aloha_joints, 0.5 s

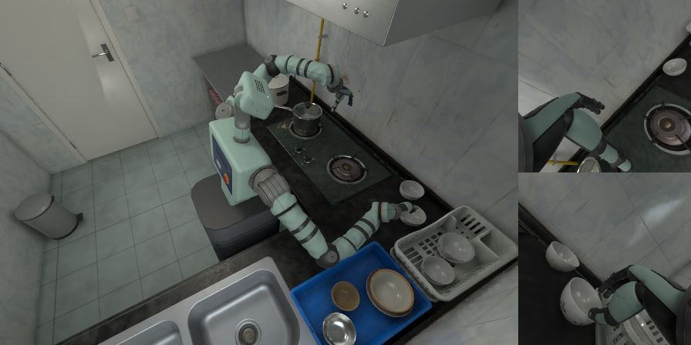R joints 19 59 -6 94 36 -46 51, 597 -476 99, 46 -10 -88, 86 -16 47, 28, tips 13 19 104, 18 60 105, 4 59 105. L joints 128 38 -79 83 119 -104 105, 530 -25 402, 0 0 -100, -100 0 0, 81, tips 13 10 103, 18 -89 104, 3 -90 105. Torso joints 224. Base. Camera -180 -696 1061, 25 59 -77, 89 -44 -5
[2.235, 0.665, -1.383, 1.441, 2.077, -1.812, 1.841, 1.00, 0.013, 0.010, 0.103, 0.018, -0.089, 0.104, 0.003, -0.090, 0.105, 0.339, 1.030, -0.099, 1.649, 0.635, -0.804, 0.882, 0.35, 0.013, 0.019, 0.104, 0.018, 0.060, 0.105, 0.004, 0.059, 0.105, 0.224, 0.000, 0.000, 0.000]

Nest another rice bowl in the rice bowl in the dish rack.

[2.235, 0.664, -1.383, 1.440, 2.077, -1.812, 1.841, 1.00, 0.013, 0.010, 0.103, 0.018, -0.089, 0.104, 0.003, -0.090, 0.105, 0.344, 1.012, -0.134, 1.582, 0.628, -0.712, 0.826, 0.28, 0.013, 0.023, 0.104, 0.018, 0.056, 0.105, 0.004, 0.056, 0.105, 0.224, 0.000, 0.000, 0.000]
